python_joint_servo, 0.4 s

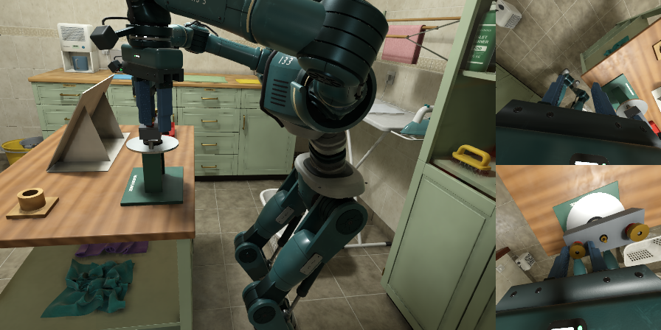R joints 105 10 -96 80 -74 90 -107, 473 8 232, -1 0 -100, -8 -100 0, 35. L joints 131 61 -111 102 111 -100 78, 422 318 315, 1 0 -100, 62 -79 1, 52. Torso joints 380. Base. Camera 353 859 469, -17 -90 -40, -99 16 6
right.servo_j([1.839, 0.176, -1.670, 1.388, -1.294, 1.577, -1.860])
right.gripper.move(0.035)
left.servo_j([2.288, 1.061, -1.943, 1.781, 1.945, -1.750, 1.355])
left.gripper.move(0.052)
torso.move(0.380)
base.move(0.000, 0.000, 0.000)

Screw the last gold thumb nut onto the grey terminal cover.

right.servo_j([1.798, 0.181, -1.612, 1.393, -1.345, 1.617, -2.541])
right.gripper.move(0.021)
left.servo_j([2.288, 1.061, -1.943, 1.781, 1.945, -1.750, 1.356])
